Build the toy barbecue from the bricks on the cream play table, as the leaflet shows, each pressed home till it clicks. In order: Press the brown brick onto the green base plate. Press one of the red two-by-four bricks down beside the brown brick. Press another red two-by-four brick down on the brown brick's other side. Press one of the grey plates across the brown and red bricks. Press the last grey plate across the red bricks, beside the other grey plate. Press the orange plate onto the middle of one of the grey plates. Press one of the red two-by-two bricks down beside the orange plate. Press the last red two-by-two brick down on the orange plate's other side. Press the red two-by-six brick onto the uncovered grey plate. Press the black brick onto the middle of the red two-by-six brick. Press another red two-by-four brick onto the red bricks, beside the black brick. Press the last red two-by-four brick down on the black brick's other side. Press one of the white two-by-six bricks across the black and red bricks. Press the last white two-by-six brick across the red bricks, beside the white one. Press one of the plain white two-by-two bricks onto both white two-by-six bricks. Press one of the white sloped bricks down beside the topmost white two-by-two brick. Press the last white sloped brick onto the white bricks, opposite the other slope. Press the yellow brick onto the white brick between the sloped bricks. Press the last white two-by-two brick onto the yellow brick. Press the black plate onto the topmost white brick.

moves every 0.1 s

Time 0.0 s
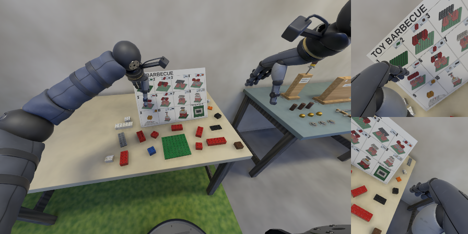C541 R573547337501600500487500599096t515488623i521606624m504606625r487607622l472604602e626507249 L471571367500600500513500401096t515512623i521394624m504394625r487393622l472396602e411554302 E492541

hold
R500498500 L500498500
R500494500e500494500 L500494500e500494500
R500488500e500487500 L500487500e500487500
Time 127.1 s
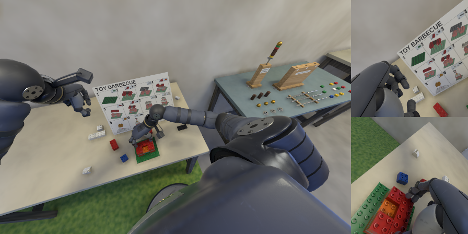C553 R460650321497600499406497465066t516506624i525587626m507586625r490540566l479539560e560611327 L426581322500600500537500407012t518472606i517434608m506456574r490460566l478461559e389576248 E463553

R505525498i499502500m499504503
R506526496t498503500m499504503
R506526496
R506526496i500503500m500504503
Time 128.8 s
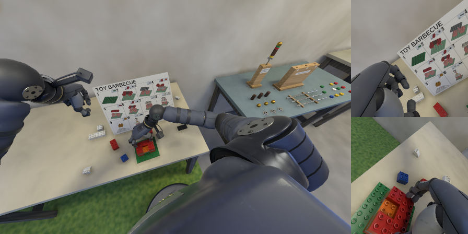C552 R460650322498600499406498465068t517505624i524589625m508586622r490540562l479539556e560611327 L426581322500600500537500407012t518472606i517434608m506456574r490460566l478461559e389576248 E463553

R503517503500501496500t498504501m499500503l500501499
R501504502501501497500t498503501i500501500r500501501l500500501
R500491501r500500502
R499479501t499501500r500500502l500500502
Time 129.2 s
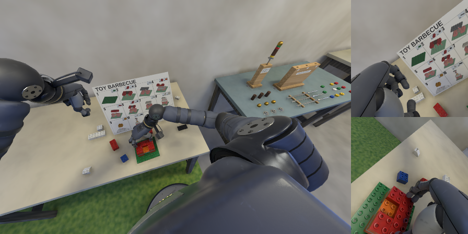C553 R461648321500600500406500465066t515507625i524589625m507586625r490541562l479540556e561610326 L426581322500600500537500407012t518472606i517434608m506456574r490460566l478461559e390575246 E463553

R499477499i500498500m499501500r500500502l500500502
R500487498r500500502
Rr500500502l500500502
Rr500500502
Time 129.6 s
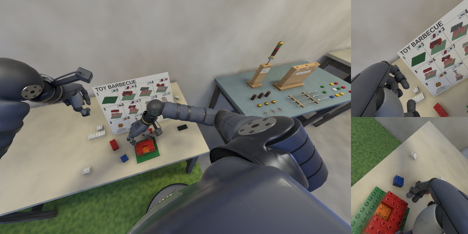C553 R461642321500600500406500466066t515507624i524588625m506587625r490541564l479540558e559609329 L426581322500600500537500407012t518472606i517434608m506456574r490460566l478461559e390575247 E463553

R500501501
Rr500499501l500499501
Rt500501500i500498500m500498500 L500500499
R505496504500502500500t500505500i500494500m500495500
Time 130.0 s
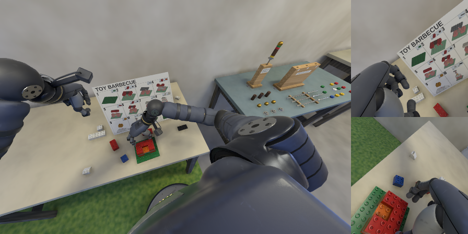C553 R461642321500600500406500465065t515507624i524587625m506587625r490540566l478539560e559609328 L426581322500600500537500407012t518472606i517434608m506456574r490460566l478461559e390575247 E463553

R512491511500504500500 L500500500
R524492523500510500500t500505500i500495500m500495500
R537496535500517500500t500501500i500499500m500499500
R544500540500522500500t500507500i500496500m500496500r500500499l501501499
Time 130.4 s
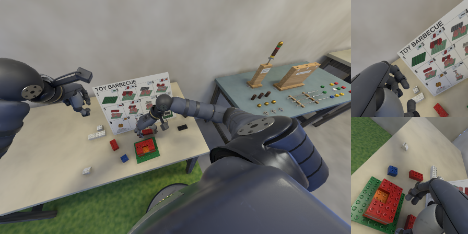C553 R471639330500600500402500480054t515512624i524581625m506581625r490540566l478539560e571604329 L426581322500600500537500407012t518472606i517434608m506456574r490460566l478461559e390575247 E463553

R545503542500526500500t500499500i500499500m501500500r499500500l501500500
R544506542500528500500t500506500i500496500m500496500r500500499l500500499
R543507541500529500500t500499500i500501500m501500500r500500501l500500501
R544508541500530500500i500501500m499500500
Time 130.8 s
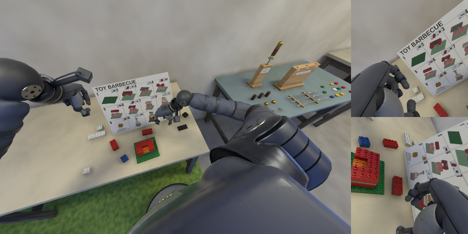C553 R490641349500600500402500522048t515516625i524578625m506579625r490540565l479539559e591595324 L426581322500600500537500407012t518472606i517434608m506456574r490460566l478461559e390575247 E463553

R544509542500530500500m500501500
R544511541500528499500
R543513541500526499500
R538514537501521500500l500500499
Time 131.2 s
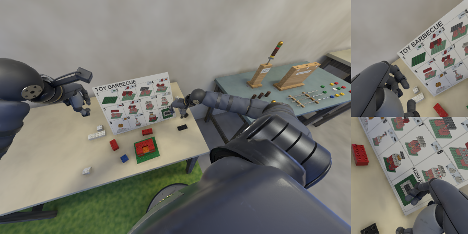C553 R510645367500600499421500561051t515514625i524580625m506580625r490540566l479539560e602588319 L426581322500600500537500407012t518472606i517434608m506456574r490460566l478461559e390575247 E463553

R533515531501516500500
R525514523500511499500
R517512515500507499500
R508509508
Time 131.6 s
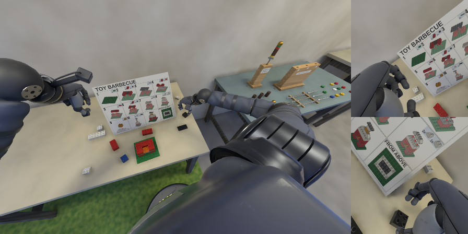C553 R521651378500600499433500574051t515514625i524580625m506580625r490540566l478539559e604587317 L426581322500600500537500407012t518472606i517434608m506456574r490460566l478461559e390575246 E463553

R503507503501501500500
hold
R500501500
hold
R500500500
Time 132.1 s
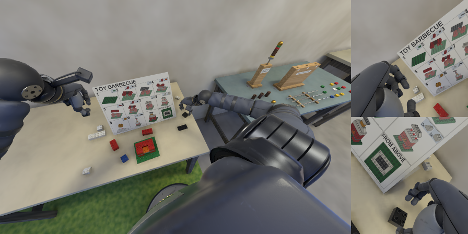C553 R522653379500600500434500575051t515514625i524580625m506580625r490540566l479539559e604588317 L426581322500600500537500407012t518472606i517434608m506456574r490460566l478461559e390575247 E463553

Rt500502500i500499500m500498500
R500505500t500505500i500495500m500495500
R500511501499500499500m500495500
R500514501t500505500i500495500m500495500
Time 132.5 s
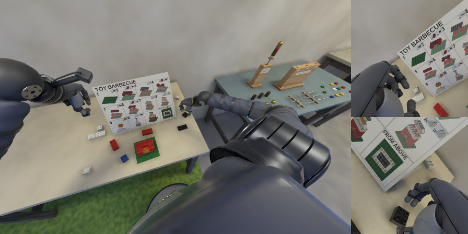C553 R522656379500600499434501575042t515518625i524576625m506575625r490540566l478539559e603589317 L426581322500600500537500407012t518472606i517434608m506456574r490460566l478461559e390575247 E463553

R500515500t500504500i500495500m500495500
R500512500t500504500i500495500m500495500
R500507500t500504500i500495500m500495500
R500503500t500505500i500495500m500495500
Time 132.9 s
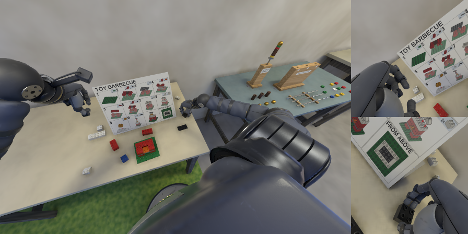C553 R522661379501600499434501575031t515523625i524569625m506569625r490540566l479539559e602592316 L426581322500600500537500407012t518472606i517434608m506456574r490460566l478461559e390575247 E463553

Rt500505500i500495500m500495500
Rt499500500i500495500m500499500
Rt500508498i500497499m500496498r500500499
R500500499t501520494i499493497m500492496r500500497l500500498
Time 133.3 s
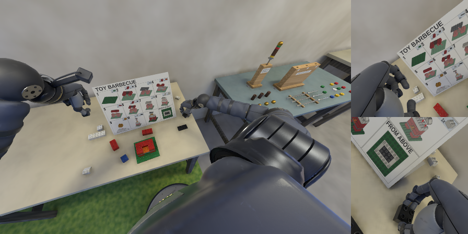C553 R522661379501600499434501575028t515524625i524567625m506567625r490540566l478539559e602592316 L426581322500600500537500407012t518472606i517434608m506456574r490460566l478461559e390575247 E463553

R500492499t503531490i498488496m499487495l501500497
R500480500t503530490i498487496m499486495r500500497
R494467494500501500500t503529490i498486496r500500497l501501497
R484457485500502500500r500500497
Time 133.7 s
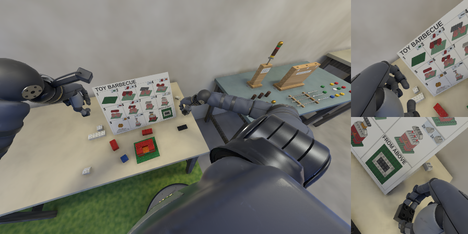C553 R520650377500600500435501576026t515526624i523567625m506567625r490540562l479540555e603588317 L426581322500600500537500407012t518472606i517434608m506456574r490460566l478461559e390575246 E463553

R474460475500504500500r500500497l500500498
R465470467500506500500m499485494r500500497l500500498
R459480462500507500500
R457487459500507500500r500501498l500501498
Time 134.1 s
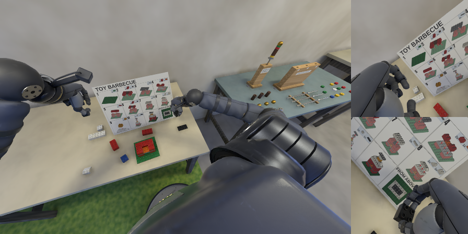C553 R505638362500600500442500582026t515526624i523567625m505567625r490540559l479540553e598595318 L426581322500600500537500407012t518472606i517434608m506456574r490460566l478461559e390575247 E463553

R456492458500508499500
R456495458500509499500
R456498458500509500500r499501499l500501499
R456501458499508500500
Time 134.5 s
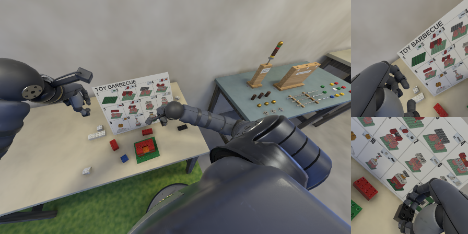C553 R485636344500600500454500589026t515526624i523567625m505567625r490541557l478541552e576613317 L426581322500600500537500407012t518472606i517434608m506456574r490460566l478461559e390575247 E463553

R457503458499508500500
R457506459500507499500r500501499
R461508463500506499500
R467510468500505500500
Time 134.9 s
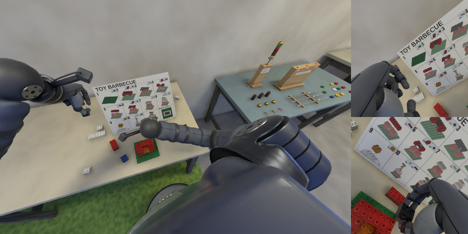C553 R467639327501600500464501593026t515526624i523567625m505567625r490542556l478542551e552623310 L426581322500600500537500407012t518472606i517434608m506456574r490460566l478461559e390575247 E463553

R476511476
R484511484500501500500e485504492
R492508491e493502496
R497505497e498501498
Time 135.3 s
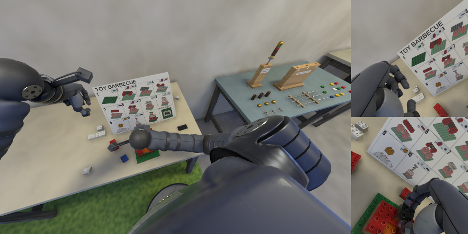C553 R461643321501600500465500594026t515526624i523567625m505567625r490542556l478542551e544626306 L426581322500600500537500407012t518472606i517434608m506456574r490460566l478461559e390575247 E463553

R499504499e500500499
hold
hold
R501502500
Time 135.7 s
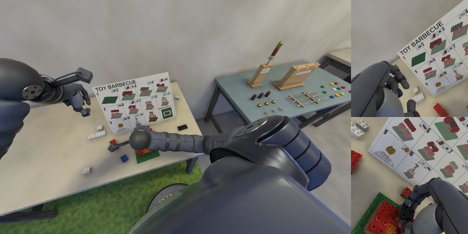C553 R461644320501600500465500594026t515526624i523567625m505567625r490542556l478542551e544626306 L426581322500600500537500407012t518472606i517434608m506456574r490460566l478461559e390575247 E463553

R501505499500498501500
R500506499
R500505500t501528490r500501499
R500505501
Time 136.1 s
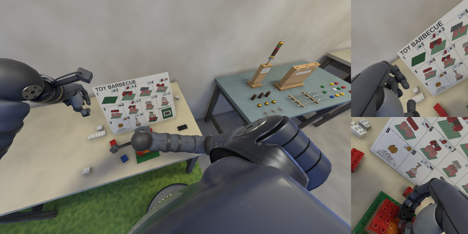C553 R461646320500600500464500593026t515526624i523567625m505567625r490542556l478542551e545626305 L426581322500600500537500407012t518472606i517434608m506456574r490460566l478461559e390575247 E463553

R500505500
R501505500
R501506500
R501508500
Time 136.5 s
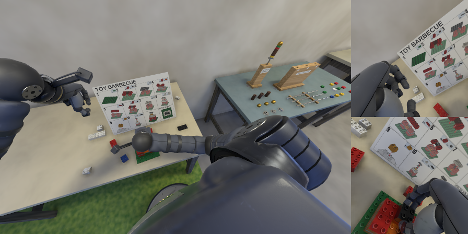C553 R461648321499600500464500593026t515526624i523567625m505567625r490543556l478542551e546626305 L426581322500600500537500407012t518472606i517434608m506456574r490460566l478461559e390576247 E463553

R501509500
R501509500
R502509500
hold
hold
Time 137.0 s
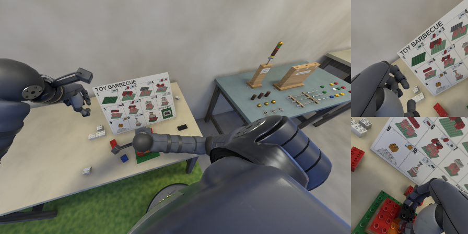C553 R461648321499600500464499593025t515526624i523567625m505566625r490543556l478542551e547627305 L426581322500600500537500407012t518472606i517434608m506456574r490460566l478461559e390576247 E463553

R501504500t502522493i499489497m500489496
R501500500t500508498i500496499m500496499
Rt500499500i500501500m500501500
R501500500t500498500i500502500m500502500
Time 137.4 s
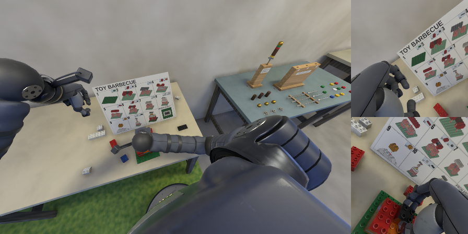C553 R461648320500600500464500593028t515524624i523567625m505567625r490543556l478542551e547627304 L426581322500600500537500407012t518472606i517434608m506456574r490460566l478461559e390575246 E463553

Rt500498500i500503500m500503500
R500497500t500497500i500504500m500504500
R500488500t500488500i500512500m500512500r500500503l501498502
R500479502500498500500t500482500i500519500m500519500r500499504l501497503
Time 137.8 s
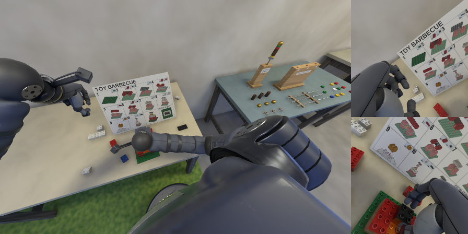C553 R461646320500600500464500593039t515519624i523574625m505574625r490543556l478541552e546626305 L426581322500600500537500407012t518472606i517434608m506456574r490460566l478461559e390575246 E463553

R500477508500490500500t500478500i500521500m501522500r500498507l500498505e501491518
R499480515500480500500i500515500r500499504
R499491519500472500500i500507500r500500504l500500502
R500502519500468501500r500500502l501500502
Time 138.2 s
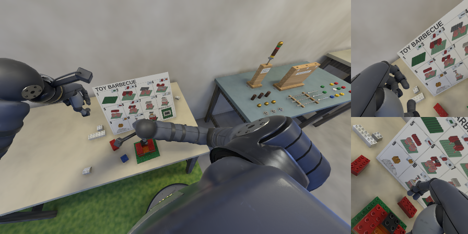C553 R461638326500600500440500580082t515498624i523595625m506595625r490541563l478539556e550621314 L426581322500600500537500407012t518472606i517434608m506456574r490460566l478461559e390575247 E463553

R500508518500467501500r500500502
R499510516500467501500r500500502l500500502
R499511516500467501500l500500502
R500512516500467500500r500499501
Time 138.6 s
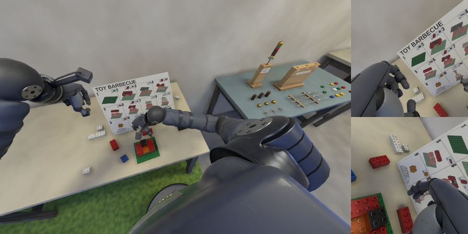C553 R461642333500600500409500541083t515497624i523596625m506596625r490541565l478539559e561612324 L426581322500600500537500407012t518472606i517434608m506456574r490460566l478461559e390575247 E463553

R500513516500467500500r500499501
R499513517499469501500
R499513516499473501500
R499513514500477501500
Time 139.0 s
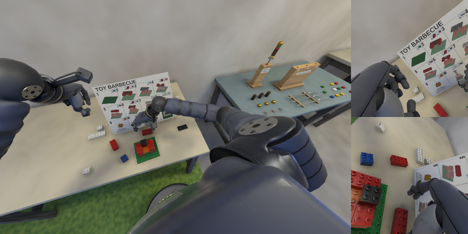C553 R460648340500600500400500495083t515497624i523596625m506596625r490540566l479539559e562605331 L426581322500600500537500407012t518472606i517434608m506456574r490460566l478461559e390575246 E463553

R500512511500483501500
R500510508500488501500
R500508505500493500500
R500505502500497500500
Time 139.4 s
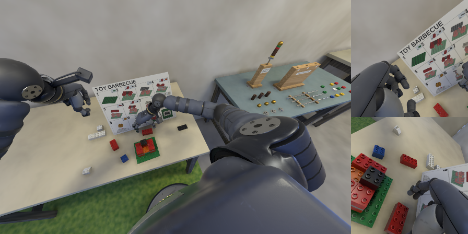C553 R460652344500600500403500476083t515497624i523596625m506596625r490540566l479539559e559603333 L426581322500600500537500407012t518472606i517434608m506456574r490460566l478461559e390575246 E463553

R500502500
hold
hold
R499508500500499499500t500505500i500495500m500495500
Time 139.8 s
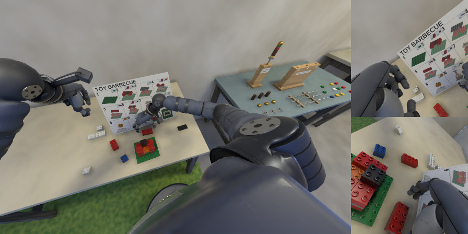C553 R460653344500600500403499475083t515498624i523595625m506595625r490540566l479539559e559604333 L426581322500600500537500407012t518472606i517434608m506456574r490460566l478461559e390575247 E463553

R499515500
R499517500t500505500i500495500m500495500
R500515500t500505500i500495500m500495500
R501511500t500505500i500495500m500495500
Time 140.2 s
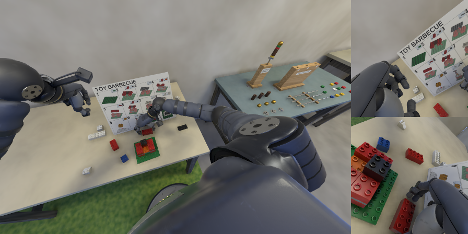C553 R460660344500600500403500474069t515505624i523588625m506588625r490540566l479539559e558606331 L426581322500600500537500407012t518472606i517434608m506456574r490460566l478461559e390575246 E463553

R501506500t500505500i500495500m500495500
R500502500t500505500i500495500m500495500
Rt500505500i500495500m500495500
Rt500499500i501500500m500499500
Rt501512500i500495500m500496500r500500499l500500499
R500498500t501524497i499489499m500490498r500500497l501500497
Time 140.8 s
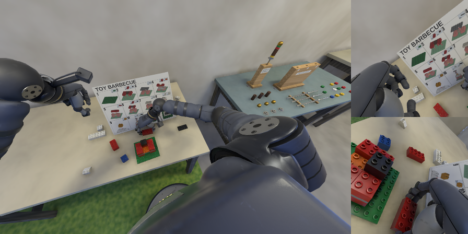C553 R460661344500600500403500474061t515508624i524584625m506584625r490540566l479539559e558606331 L426581322500600500537500407012t518472606i517434608m506456574r490460566l478461559e390575247 E463553

R500489500t502534494i498484498m500485497
R499476499501501500500t502532494r500500497l501501497
R499461495500509500500t502533494i499482498m499482496r500500497l501501497
R498453490500519499500r500500497
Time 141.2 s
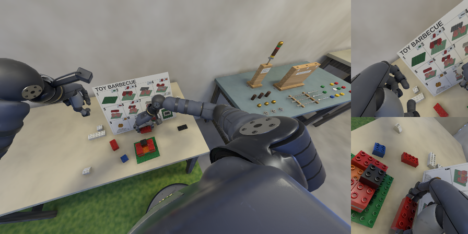C553 R460651343500600500402500480058t515511625i523583625m506583625r490540562l479540555e560604333 L426581322500600500537500407012t518472606i517434608m506456574r490460566l478461559e390575246 E463553

R497461483500526499500r500500497l500500498
R496473478500531500500
R495484476500534500500t503533493r500501497l500500498
R495491477500534500500
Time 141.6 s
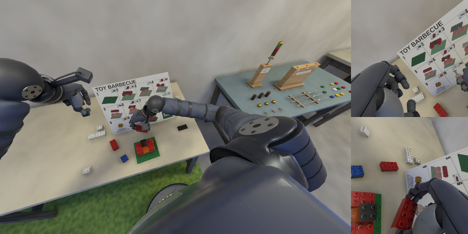C553 R458638335501600501403500524058t515510625i524583625m506583625r491540559l479540553e559606331 L426581322500600500537500407012t518472606i517434608m506456574r490460566l478461559e390575247 E463553

R495495477499534500500
R495498477500534500500t502533493r499501499l500501499
R495501476500534499500
R495503475500533499500
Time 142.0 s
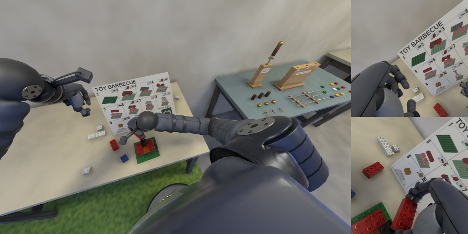C553 R456637325500600500428500569057t515510624i524583625m506583625r490541557l479541552e549617321 L426581322500600500537500407012t518472606i517434608m506456574r490460566l478461559e390575247 E463553

R495505476500529499500r500501499l500501499
R496506478500524499500
R497508482500518499500
R497508486500513499500
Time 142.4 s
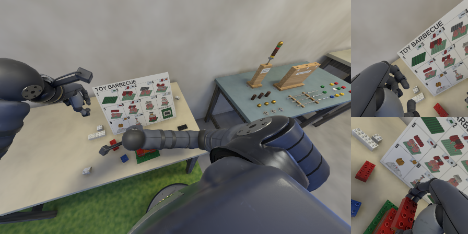C553 R454639316500600500458500591057t515510624i524583625m506583625r490542556l478542551e537623310 L426581322500600500537500407012t518472606i517434608m506456574r490460566l478461559e390575247 E463553

R498507491500507499500
R499505496500503499500
R500502499
hold
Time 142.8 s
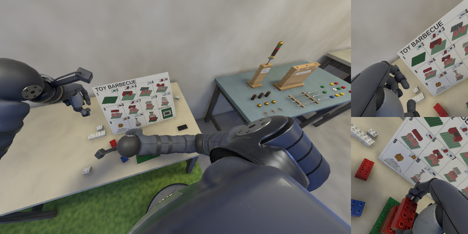C553 R454641314501600500465500594057t515510624i524583625m506583625r490542556l478542551e535625307 L426581322500600500537500407012t518472606i517434608m506456574r490460566l478461559e390575247 E463553

hold
R501504499
R502508499500499501500e508500502
R502510500
R501510500
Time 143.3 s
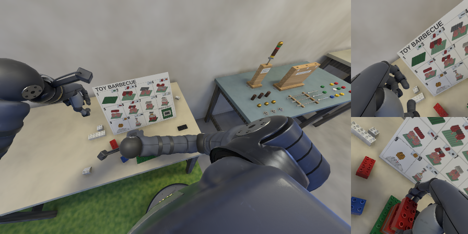C553 R454644314500600500464500593057t515510624i524583625m506583625r490542556l478542551e537625307 L426581322500600500537500407012t518472606i517434608m506456574r490460566l478461559e390575247 E463553

R501509500
R502509500
R501507500
R500505500
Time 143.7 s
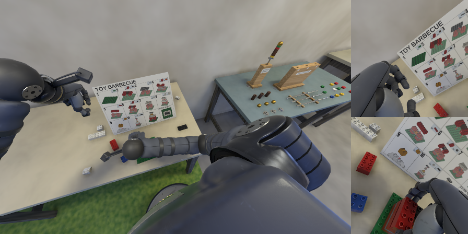C553 R455648314500600500464500593057t515510624i524583625m506583625r490542556l478542551e539625306 L426581322500600500537500407012t518472606i517434608m506456574r490460566l478461559e390575247 E463553

R500505500
R501508500
R501510500
R502512500
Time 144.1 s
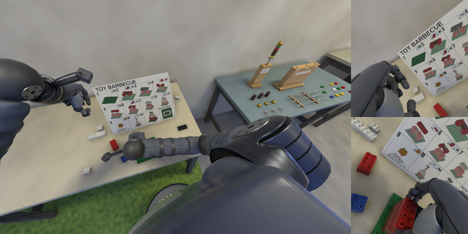C553 R454648314499600501464499593057t515510624i524582625m506582625r490542556l478542551e539626306 L426581322500600500537500407012t518472606i517434608m506456574r490460566l478461559e389576247 E463553

R502513501
R502513501
R502512500
hold
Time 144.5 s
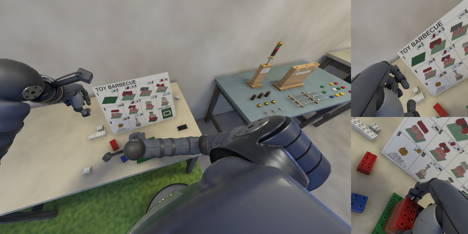C553 R454649314498600501464499593057t515510624i524582625m506582625r490542556l478542551e540626306 L426581322500600500537500407012t518472606i517434608m506456574r490460566l478461559e389576247 E463553

hold
R501506500t501518499i499492500m500492499 L492497495e492493491
R501501500t500501500i500500501m500499500 L482494486e483487479
R500501500t500499500i500501500m500501500 L469495473500499500500e479491465
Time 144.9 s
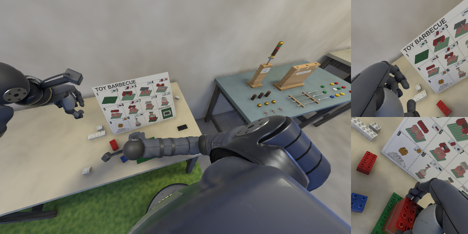C553 R455649314499600500464500593060t515508624i524583626m506583625r490542556l478542551e539625306 L421580317500600500537500407012t518472606i517434608m506456574r490460566l478461559e386572242 E463553

Rt500498500i500502500m500502500 L461497463e478499452
R501500500t500497500i500504500m500504500 L457500458500499500500
R501497500t500493500i500508500m500508500r500499502l500499501 L458503459499498500500
R500488500t500490500i500511500m500512500r500497503l500498505 L463504465
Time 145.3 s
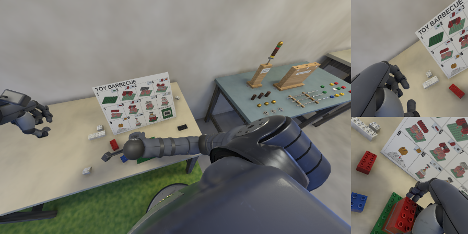C553 R455648314500600500464500593072t515502624i524590626m506589625r490541557l478541551e540626306 L402580300500600500539500408012t518472606i517434608m506456574r490460566l478461559e378573220 E463553

R498478501t500493500m500508500r500499506l500499504 L470505471
R487470503500498500500r500499504l501498504e477492509 L478506479500499500500
R473469506500496500500r500500503l501499504e466488511 L484506486
R459487509500493500500t500501500r500500502l501499504e464487508 L491505492
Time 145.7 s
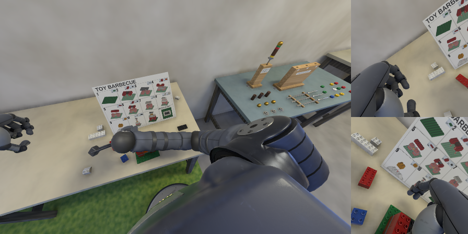C553 R446636316499600500460499592084t515497624i524596626m506595625r490540563l479539557e530622309 L393583291500600500540500408012t518472606i517434608m506456574r490460566l478461559e376573204 E463553

R449508511500490500500r500500502 L496504497
R447520511500488500500r500500502
R449525511500489500500r500500502
R457525509500491501500r500500502
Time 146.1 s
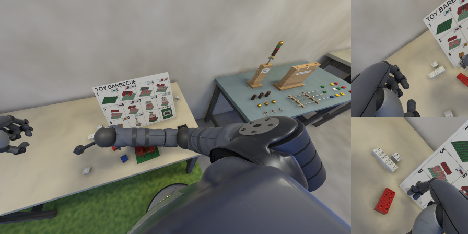C553 R424645321501600500446501584083t515498624i524596626m506595625r490540565l479539559e516617310 L393583291500600500540500408012t518472606i517434608m506456574r490460566l478461559e376573202 E463553

R465523507500493501500
R475519505500496501500
R484514503500498502500e492493504
R492510502e497493508
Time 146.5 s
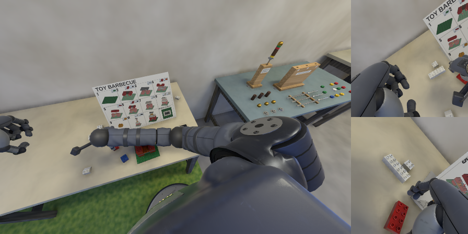C553 R414652323500600500441500581083t515498624i524596626m506595625r490540566l479539559e509614310 L393583291500600500540500408012t518472606i517434608m506456574r490460566l478461559e376573202 E463553

R497506502500499501500e500495507
hold
hold
hold
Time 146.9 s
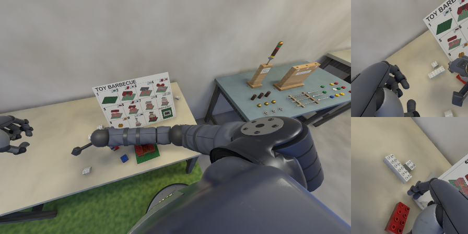C553 R414653323500600500441500581083t515498624i524596626m506595625r490540566l479539559e509613311 L393583291500600500540500408012t518472606i517434608m506456574r490460566l478461559e376573202 E463553

R502507500t500506500i500496499m500494500
R502514501
R502517501501500499500t500506500i500496500m500495500
R501515500t500505500i500493500m500495500
